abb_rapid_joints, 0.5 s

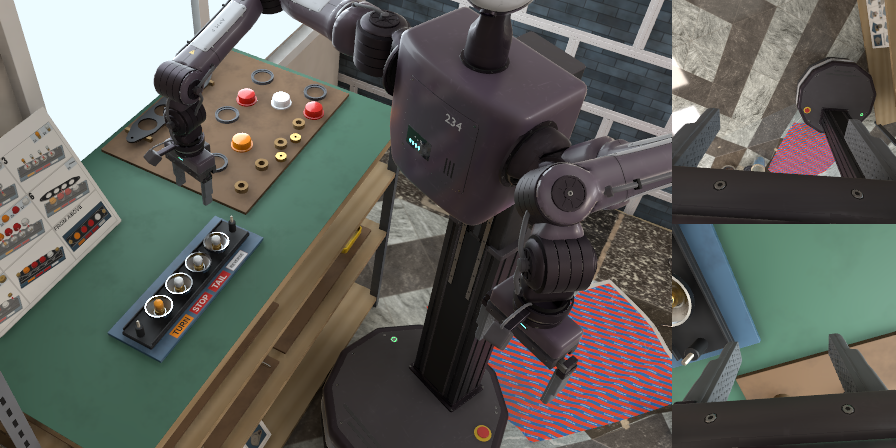R joints 91 83 -109 103 -72 -4 98, 387 -438 89, 1 0 -100, 19 -98 0, 76. L joints 14 139 2 120 -77 50 121, 340 382 409, 0 0 -100, 0 -100 0, 110. Torso joints 828. Base. Camera 889 632 1247, -44 -51 -74, -79 61 5
T_ROB_R: MoveAbsJ [90.5,83.3,-108.9,103.3,-71.6,-4.0,98.1], vmax, fine, tool0;
T_ROB_R: g_MoveTo 76.3;
T_ROB_L: MoveAbsJ [13.5,138.6,2.1,119.8,-77.4,49.6,120.5], vmax, fine, tool0;
T_ROB_L: g_MoveTo 110.0;
Set_torso [827.5];
Set_base [0.0,0.0,0.0];

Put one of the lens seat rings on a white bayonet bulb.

T_ROB_R: MoveAbsJ [93.6,104.8,-111.2,103.1,-72.7,-5.0,64.9], vmax, fine, tool0;
T_ROB_L: MoveAbsJ [13.2,138.9,2.3,119.3,-77.5,49.9,120.3], vmax, fine, tool0;
Set_torso [824.9];
